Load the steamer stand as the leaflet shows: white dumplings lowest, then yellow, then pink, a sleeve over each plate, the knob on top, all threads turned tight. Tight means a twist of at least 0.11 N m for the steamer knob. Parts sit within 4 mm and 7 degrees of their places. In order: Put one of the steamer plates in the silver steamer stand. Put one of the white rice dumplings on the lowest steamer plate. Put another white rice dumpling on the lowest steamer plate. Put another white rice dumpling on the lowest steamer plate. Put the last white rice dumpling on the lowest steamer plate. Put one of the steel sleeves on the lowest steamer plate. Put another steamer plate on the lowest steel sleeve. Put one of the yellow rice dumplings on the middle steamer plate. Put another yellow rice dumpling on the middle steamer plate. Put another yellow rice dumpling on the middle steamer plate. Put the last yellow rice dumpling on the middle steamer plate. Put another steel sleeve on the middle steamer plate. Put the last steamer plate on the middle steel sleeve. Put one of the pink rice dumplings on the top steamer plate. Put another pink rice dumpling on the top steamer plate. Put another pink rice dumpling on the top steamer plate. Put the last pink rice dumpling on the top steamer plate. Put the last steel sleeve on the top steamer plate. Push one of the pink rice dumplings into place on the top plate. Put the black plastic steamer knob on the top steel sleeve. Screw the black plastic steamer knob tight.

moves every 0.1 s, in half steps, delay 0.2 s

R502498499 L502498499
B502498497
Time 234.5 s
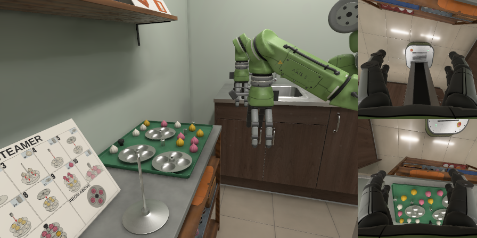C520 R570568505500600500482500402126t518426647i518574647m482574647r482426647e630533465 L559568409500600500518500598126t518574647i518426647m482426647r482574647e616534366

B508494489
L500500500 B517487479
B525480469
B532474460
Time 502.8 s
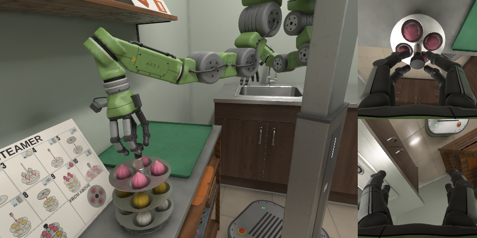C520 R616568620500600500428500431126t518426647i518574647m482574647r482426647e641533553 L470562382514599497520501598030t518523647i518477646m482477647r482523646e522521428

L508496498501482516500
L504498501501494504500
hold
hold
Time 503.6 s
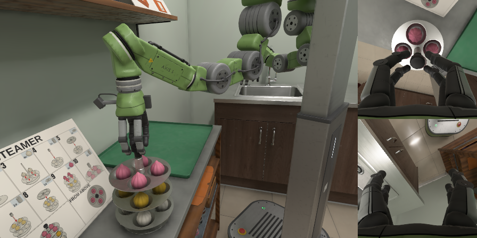C520 R616568620500600500428500431126t518426647i518574647m482574647r482426647e641533553 L470562382500600500502500600030t518523647i518477646m482477647r482523646e526527428

Lt500495500i500505500m500505500
Lt500495500i500505500m500506500r500495500
Lt500495500i500505500m500506500r500495500
Lt500495500i500505500m500506500
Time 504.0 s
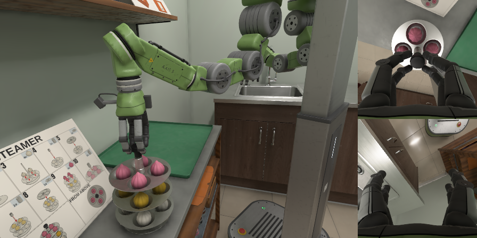C520 R616568620500600500428500431126t518426647i518574647m482574647r482426647e641533553 L470562382500600500502500600018t518517647i518483647m482483647r482518646e526527428

Lt500501500i500505500m500505500r500495500
Lt500499500i500501500m500502500r500499500
Lt500492497i500510496m500511495r500490496
Lt500485494i500518492m500518491r500483492
Li500517492
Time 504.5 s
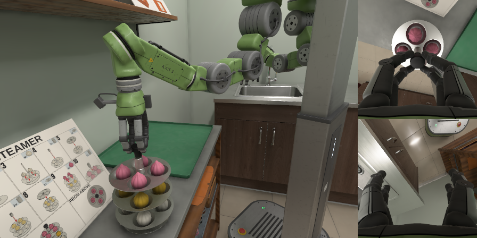C520 R616568620500600500428500431126t518426647i518574647m482574647r482426647e641533553 L470562382500600500502500600013t518515647i518486647m482487647r482514647e526527428

hold
L502496500500518500500m500515493r500487494
L502496500500544500500
L502496500500572500500
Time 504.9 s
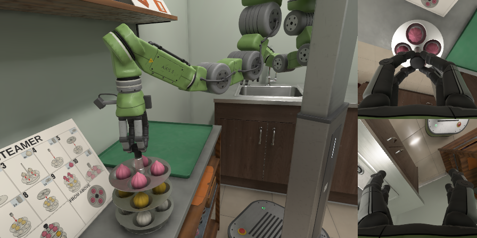C520 R616568620500600500428500431126t518426647i518574647m482574647r482426647e641533553 L470562382500600500508500600009t519513646i518488646m482490646r482511645e526527428

L502496500500594500500
L502496500500604500500i500516493m500515493r500485494
L504496501500608502500t500486493i500518491m500517491r500483492
L504496501500608502500t500484493i500521490m500520491r500481491
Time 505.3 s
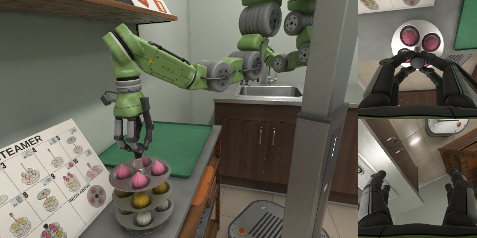C520 R616568620500600500428500431126t518426647i518574647m482574647r482426647e641533553 L470562382500600500559500581009t519512646i518488646m482490646r482511645e527524428

L504498499500608500500t499484492i500522488m500521489r500480490
L504496499500608500500i500522489
L504496501500608500500m500520490
L504496501500606500500
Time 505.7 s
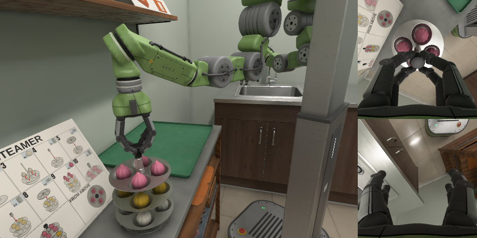C520 R616568620500600500428500431126t518426647i518574647m482574647r482426647e641533553 L470562382500600500600500501007t519512646i518488646m482491645r482510645e528521429

L504496501500606500500
L504496501500608500500
L504496499500608500500
L504496499500610500500
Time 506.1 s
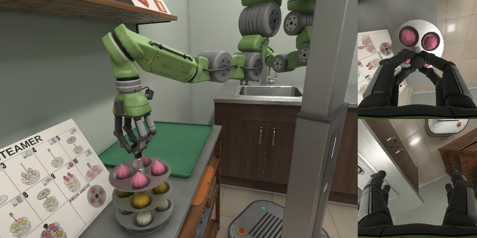C520 R616568620500600500428500431126t518426647i518574647m482574647r482426647e641533553 L470562382500600500576500435007t519511646i518488646m482491645r482510645e529517430

L504496499500608500500
L504496499500608502500
L504496499500608502500e502494502
L504496499498608500500m501520490r501482491e500504500
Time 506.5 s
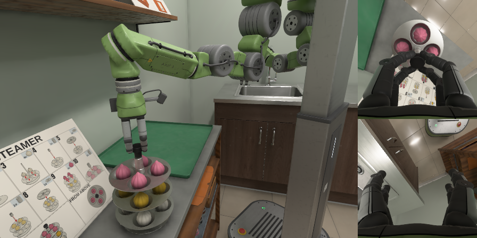C520 R616568620500600500428500431126t518426647i518574647m482574647r482426647e641533553 L470562382500600501493501400007t519511646i518488646m482491645r482510645e529512430

L504496499498608500500
L504496499500608500500
L504496497500608500500
L504496497500608502500i501523488m501520490r501482491
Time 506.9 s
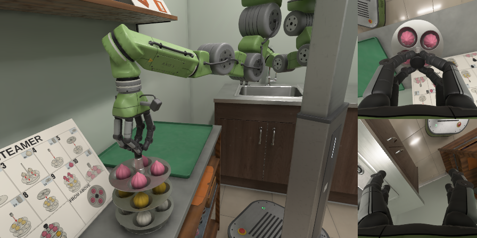C520 R616568620500600500428500431126t518426647i518574647m482574647r482426647e641533553 L470562382500600500429500430007t519511646i518488646m482491645r482510645e529511430

L504496497500608502500
L504496497500608500500
L504496497498608500500
L504496497498608502500
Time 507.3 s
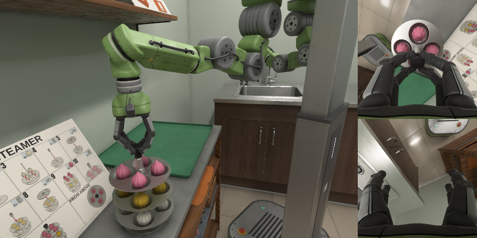C520 R616568620500600500428500431126t518426647i518574647m482574647r482426647e641533553 L470562382500600500400500504007t519511646i518489646m482491645r482510645e530507430

L504498499500608502500
L502496498500594500500
L502496498500572500500i501522488m501519490r501482491
L502496500500544500500i501522488m501519490r501482491
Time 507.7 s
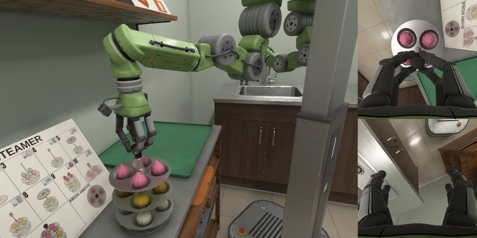C520 R616568620500600500428500431126t518426647i518574647m482574647r482426647e641533553 L470562382500600500440500580007t519512646i518489646m482491645r482510645e530506431

L502496500500518500500i501522488m501519490r501482491
Li501522488m501519490r501482491e497548496
Li501522489m501519490r501482491
Lt499485493i501521490m501518491r501483492
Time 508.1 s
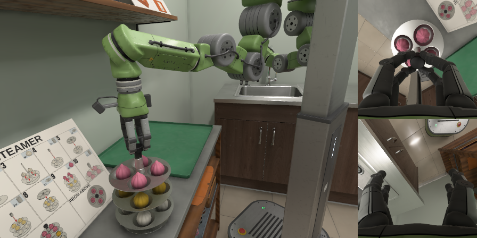C520 R616568620500600500428500431126t518426647i518574647m482574647r482426647e641533553 L470563382500600500458500591007t519512646i518489645m482491645r482510645e530506431

Lt499493497i501511495m501509496r501491496
Lt500501500i500501500m500500501r500500501e500510498
L502496500500496502500i500499500m500499500r500501500
L502498500500494500500t500501500i500499500m500499500r500501500
L502498500500482500500t500501499i500498499m500498499r500501499
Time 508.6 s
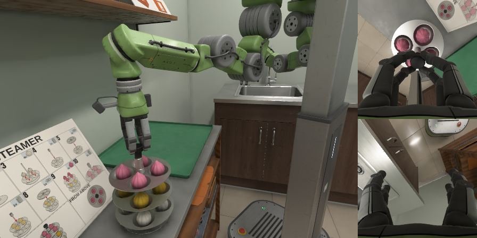C520 R616568620500600500428500431126t518426647i518574647m482574647r482426647e641533553 L470562382500600500457500590011t519514646i518487646m482489646r482512646e530508431

L502498500500464500500t500503499i500497499m500497499r500503499
L502498500500438500500t499508500i500491500m500489500r500509500
L502498500500412502500t499510501i500489501m500487501r500512501
L502498502500398502500t499506501i500493501r500512501
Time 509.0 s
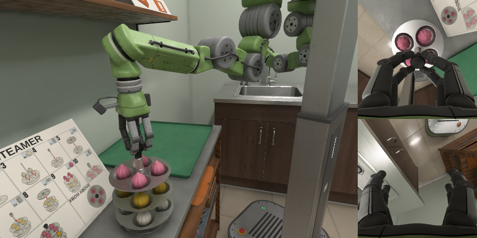C520 R616568620500600500428500431126t518426647i518574647m482574647r482426647e641533553 L470562382500600500434500575018t519517646i518484645m482486645r482515645e530509430

L502498502500394500500t500502501m500496501r500505501
L504500501500394500500t500499500r500500501
L504500499500394500500m500501500
L502498500502396500500r500498500
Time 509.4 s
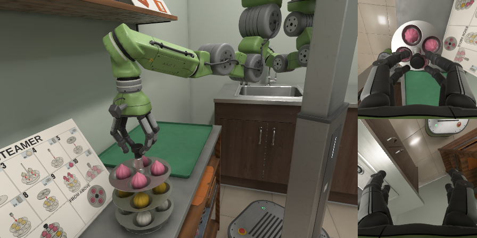C520 R616568620500600500428500431126t518426647i518574647m482574647r482426647e641533553 L470562382499600500400499496030t518523647i518477646m482476647r482524647e529515430

L502496500502396500500m500501500
L504498499500394500500
L502500502500394500500
L502500502500394500500
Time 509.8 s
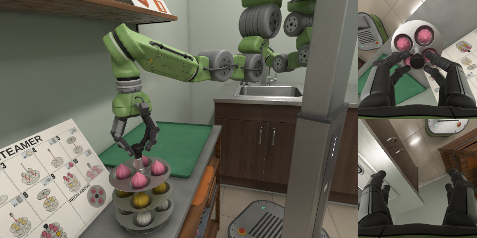C520 R616568620500600500428500431126t518426647i518574647m482574647r482426647e641533553 L470562382499600500426500433030t518523646i518477646m482477647r482523647e528519429

L502498500500394500500
L502498500500396500500e498504498
L504498499500396500500e500496500
L504496501500396500500
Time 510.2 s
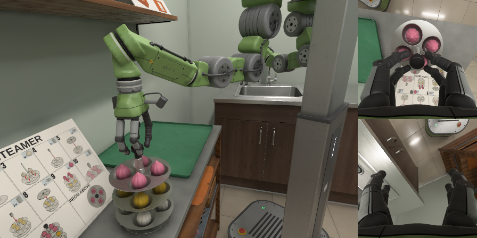C520 R616568620500600500428500431126t518426647i518574647m482574647r482426647e641533553 L470562382500600500498500400030t518523646i518477646m482477647r482523647e528522429

L504498501502394500500e499502496
L502498500502394502500e500494498
L502498500500394500500e500496498
L502498500500394500500e500502498
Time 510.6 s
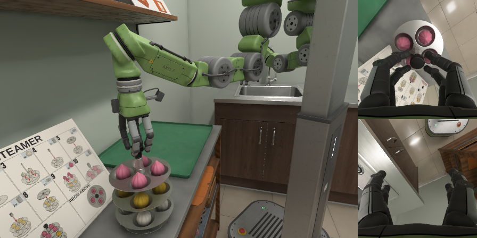C520 R616568620500600500428500431126t518426647i518574647m482574647r482426647e641533553 L470562382500600500570500429030t518523646i518477646m482477647r482523647e528522429

L502498500500396500500e500500498
L504498501500394500500e502498498
L502498502500394502500e500502498
L502498500500394502500e500504498
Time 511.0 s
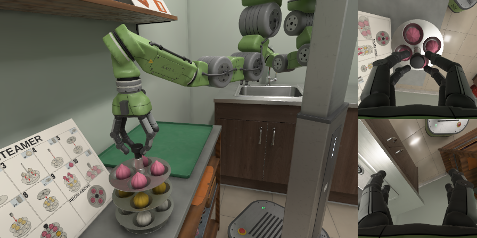C520 R616568620500600500428500431126t518426647i518574647m482574647r482426647e641533553 L470562382500600500600500501030t518522646i518477646m482477647r482523647e528522429

L504498499500394500500e499500496
L504498499500408500500
L502498502500430500500e500498500
L502498500500458500500
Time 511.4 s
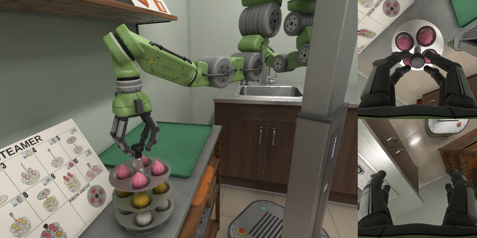C520 R616568620500600500428500431126t518426647i518574647m482574647r482426647e641533553 L470562382500600500571500570030t518523646i518477646m482477647r482523647e527523429

hold
L504498501500498502500
hold
L504498499500500500500m500501500
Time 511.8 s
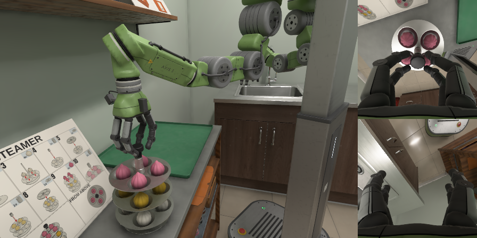C520 R616568620500600500428500431126t518426647i518574647m482574647r482426647e641533553 L470562382500600500557500582030t518523646i518477646m482477647r482523647e528523429

Lt500495500i500504500m500505500r500495500
L502498500
Li500504500m500505500r500495500
Lt500495500i500504500m500506500r500495500
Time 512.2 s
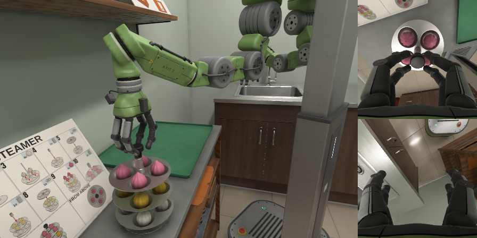C520 R616568620500600500428500431126t518426647i518574647m482574647r482426647e641533553 L470562382500600500557500582024t518519646i518479646m482481647r482520647e528523429

Li500504500m500505500r500495500
Lt500496500i500504500m500506500r500495500
Lt500501500i500504500m500505500r500495500
Lt500501500i500504501r500495500
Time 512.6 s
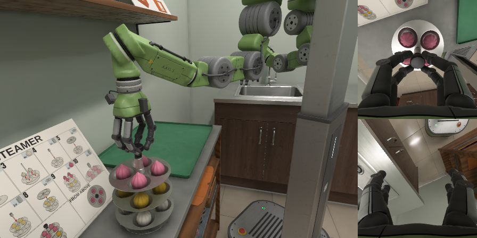C520 R616568620500600500428500431126t518426647i518574647m482574647r482426647e641533553 L470562382500600500557500582015t518515647i518484646m482486647r482514647e528523429

Li500504500m500501499r500500499
Lt500495498i500505498m500507497r500493497
Lt500488496i500513494m500516493r500484493
Lt500487495i500516493m500519492r500481492
L502498502500518500500i500515493
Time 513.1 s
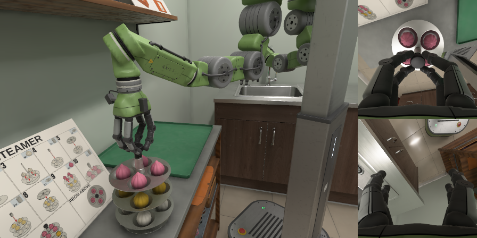C520 R616568620500600500428500431126t518426647i518574647m482574647r482426647e641533553 L470562382500600500557500582012t518514646i518487646m482489646r482512646e527523429

L502496502500544500500r500484493
L502496502500570500500i500515493m500515493
L502498500500594502500r500485493
L502496502500606502500t499488495i500517492m500517492r500483492
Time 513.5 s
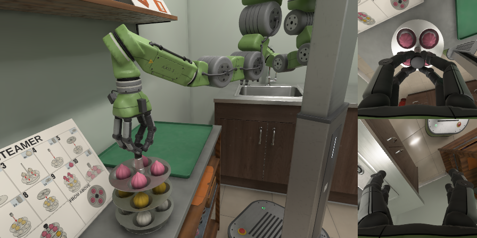C520 R616568620500600500428500431126t518426647i518574647m482574647r482426647e641533553 L470562382500600500574500568010t519513646i518487646m482491646r482510646e528521429

L504496501498608500500t499486494i500519491m500520490r500480490
L504498501498608500500t499485493i500522489m500522488r500478489
L504496501500608500500
L504496501500608500500r500479489
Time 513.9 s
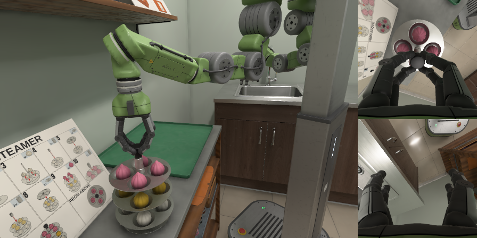C520 R616568620500600500428500431126t518426647i518574647m482574647r482426647e641533553 L470563382499600500600501495009t519512646i518488646m482491646r482510646e529518430

L504496501500608500500
L504496501500608500500
L504496501498608500500
L504496499498608500500e500500500
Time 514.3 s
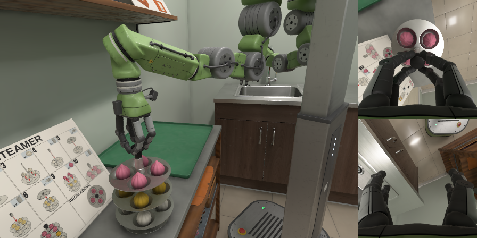C520 R616568620500600500428500431126t518426647i518574647m482574647r482426647e641533553 L470563382500600500556500417009t519512646i518488646m482491646r482509646e529514430

L504496499500608500500
L506496499500608500500e500498498
L506496499498608500500e500502500
L506496499498610500500e500502500
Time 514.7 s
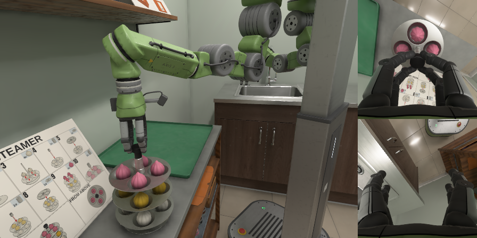C520 R616568620500600500428500431126t518426647i518574647m482574647r482426647e641533553 L470563382500600500487500401009t519512646i518488646m482491646r482509646e529513430

L504496499500610500500e500500498
L504496497500608500500
L504496497500608500500e500498500
L504498497498608502500e500506500
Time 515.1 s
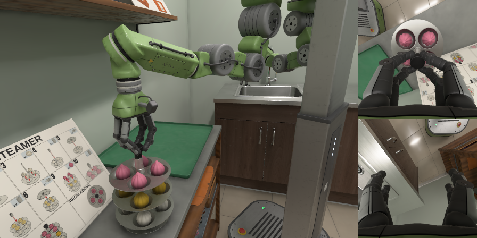C520 R616568620500600500428500431126t518426647i518574647m482574647r482426647e641533553 L470563383500600500418500443009t519512646i518488646m482491646r482509646e529513430

L504496497498608502500e500504500
L504496497500608500500e500500498
L504498497500608500500e498500498
L504498497498608500500e500500500
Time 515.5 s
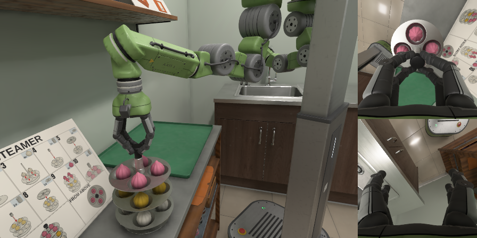C520 R616568620500600500428500431126t518426647i518574647m482574647r482426647e641533553 L470563383500600500402500521009t519512646i518488646m482491646r482509646e529513430

L502496498498608500500e500496500
L502496498500596500500i501522489m501521490r501480490
L502496498500572502500
Re500498500 L502496498500544502500e500502500
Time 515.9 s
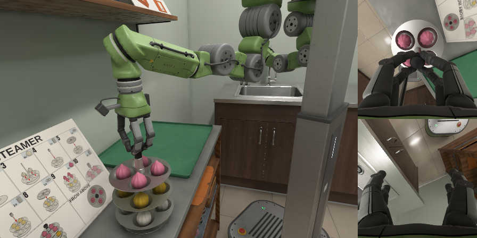C520 R616568620500600500428500431126t518426647i518574647m482574647r482426647e641533553 L470563382500600500455500589008t519512646i518488646m482492646r482509646e529512430

L502496500500518500500
hold
hold
L502498500500500500500
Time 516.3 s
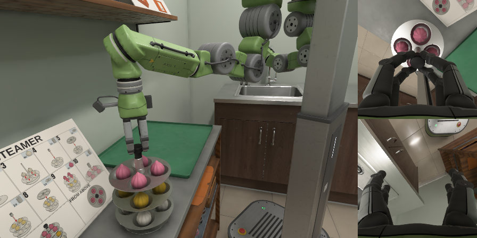C520 R616568620500600500428500431126t518426647i518574647m482574647r482426647e641533553 L470563382500600500474500596008t519512646i518488645m482492646r482509646e530512430

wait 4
Lt499491496i501513495m501511495r501488495
L502496500498496502500t500499500i500501500m500501500r500499500
L500496500498494502500t500501500i500499500m500499500r500501500
L500498500500490500500t500501500i500499500m500499500r500501500
L500498500500476500500t500502499i500498499m500499499r500501499
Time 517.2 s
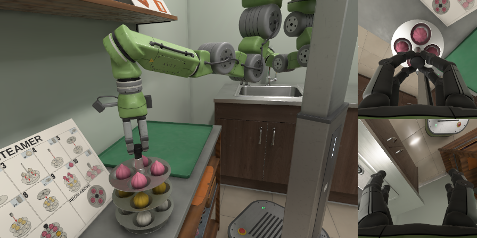C520 R616568620500600500428500431126t518426647i518574647m482574647r482426647e641533553 L471563382500600499473500596011t519513646i518487646m482491646r482511646e530513430

R502500500 L500498500500456500500t500502499i500498499m500498499r500502499
L502498500500426500500t499508500i500491500m500488500r500511500
L500498500500402502500t499510501i500489501m500486500r500513501
L500498500500392502500t499507501i500493501m500487500r500513501
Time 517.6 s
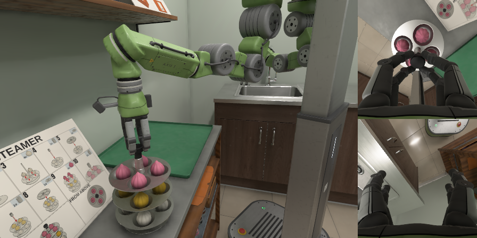C520 R616568620500600500428500431126t518426647i518574647m482574647r482426647e641533553 L471563382500600500442500582018t519517646i518484645m482487646r482514646e529514430

L502500502500390500500t500501500m500495500r500505500
L504498501500392500500i500501500m500500501r500500501
L504498501500392500500r500498500
L502498500500392502500r500498500
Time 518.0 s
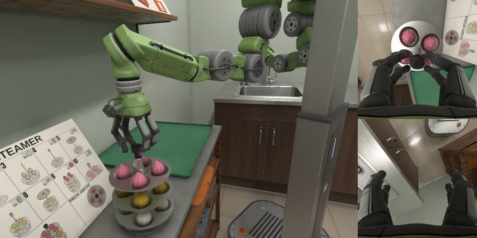C520 R616568620500600500428500431126t518426647i518574647m482574647r482426647e641533553 L470563382500600499401500513031t518523646i518477646m482476646r482525646e528519430

L502498500500392502500m500501500
L502498500502392500500e497506495
L502498502502392500500e497498496
L502498502500392500500e500498500
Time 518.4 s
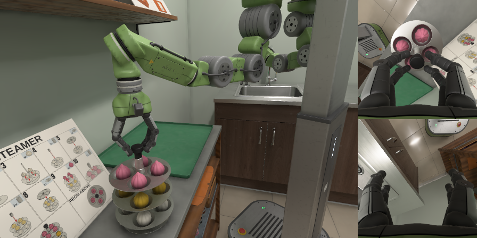C520 R616568620500600500428500431126t518426647i518574647m482574647r482426647e641533553 L470563382499600499417499444029t519522646i518477646m482477647r482523647e528523429

L504498501500392500500e500498500
L504498499500394500500e500500498
L502500500500394500500e500502498
L502498500500392502500e500500498
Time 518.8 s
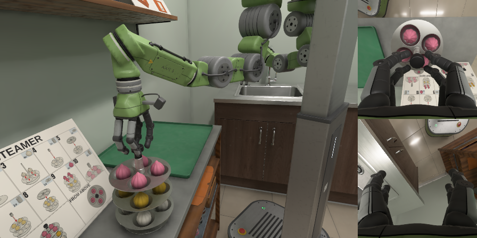C520 R616568620500600500428500431126t518426647i518574647m482574647r482426647e641533553 L470563382500600500484500401029t519522646i518478646m482477647r482523647e528523429

L502498500500392502500e500498498
L502498500500392500500e500500498
L502498502500392500500e500500498
L502498502500392502500e500500498
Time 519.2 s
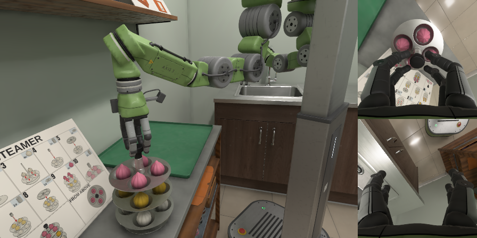C520 R616568620500600500428500431126t518426647i518574647m482574647r482426647e641533553 L470563382500600499561500421029t519522646i518478646m482477647r482523647e528523429

L504498501502392502500e500500498
L504498499502392500500e500498498
L502498500500392500500e500498500
L502498500500392500500e500500500
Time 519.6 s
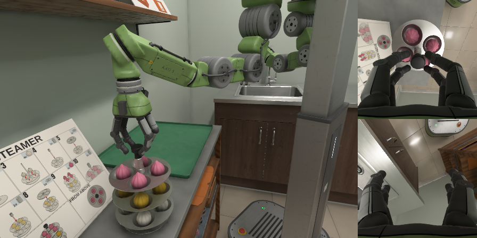C520 R616568620500600500428500431126t518426647i518574647m482574647r482426647e641533553 L470563382500600500600500502029t519522646i518478646m482477647r482523647e528522429

L504498499500392500500e500500500
L502498500500394502500
L502498502500396502500
L504498501500414500500e497510496
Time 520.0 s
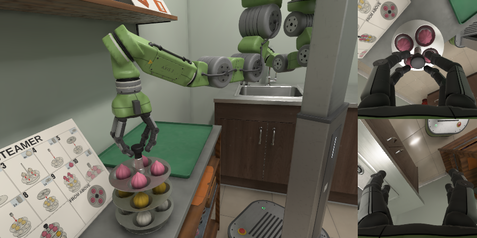C520 R616568620500600500428500431126t518426647i518574647m482574647r482426647e641533553 L470563382500600500574500567029t519522646i518478646m482477647r482523647e527523429

L504498499500438500500
L502498500500468500500
hold
hold
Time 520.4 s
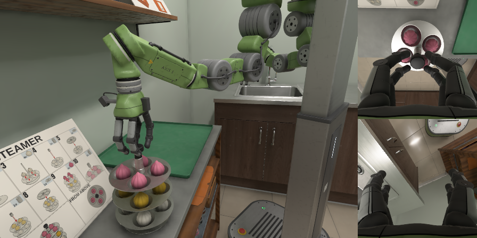C520 R616568620500600500428500431126t518426647i518574647m482574647r482426647e641533553 L470563382500600500525500597029t519522646i518478646m482477647r482523647e527525428

hold
L504498501t500496500i500504500m500506500r500495500
L507498503
Li500504500r500495500
L504498499500504500500t500496500i500504500m500506499r500495500
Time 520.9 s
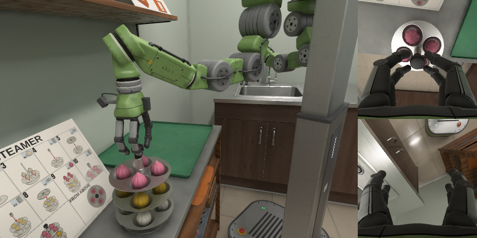C520 R616568620500600500428500431126t518426647i518574647m482574647r482426647e641533553 L470563382500600500525500597024t519520646i518480646m482481647r482520647e527525428

L504498499500526500500t500496500i500504500m500506499r500495500
L504498499500554500500i500504500m500505500r500495500
L502498502500580500500t500496500i500504500m500502500r500495500
L502498502500598500500t500501500i500501500r500499500
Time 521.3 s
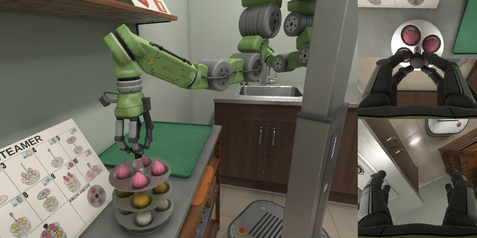C520 R616568620500600500428500431126t518426647i518574647m482574647r482426647e641533553 L470563382500600500552500586016t519515646i518484647m482487647r482514647e527524429

L502498502500604500500t500495498i500509496m500509496r500491496
L502500502500606500500t500489495i500518492m500519491r500483492
L502500502500606500500t500484493i500524488m500524488r500477488
L502498502500606500500t500487494i500522490m500522489
